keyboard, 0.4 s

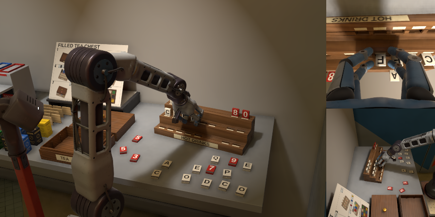R 84 644 1209, 30 82 50, -86 1 51, 32, tips 18 -25 147, 18 24 147, -18 25 147, -18 -25 147. Base. Camera 1510, -2 44 90, 100 6 0

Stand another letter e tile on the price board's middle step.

> a9 r13 s26 k2 index 0 1 0 middle 0 -1 0
